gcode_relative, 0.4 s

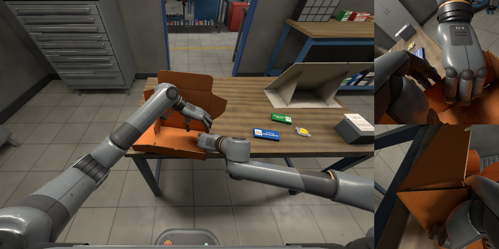R 505 -90 824, 58 -14 -80, 26 96 2, 3, tips 13 38 123, 24 56 123, 6 58 123, -14 60 120. L 537 -47 894, -3 -17 -99, 12 98 -17, 71, tips 16 -3 123, 28 -90 125, 6 -90 124, -16 -90 121. Base. Head 0 49. Camera 129 0 1391, 66 0 -75, 0 -100 0

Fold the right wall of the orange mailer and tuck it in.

T1 G91 G1 X0.0 Y0.0 Z0.0 A0.0 B0.0 C0.0 S0.3
T2 G91 G1 X-0.4 Y0.0 Z-6.7 A0.0 B0.0 C0.0 S70.7
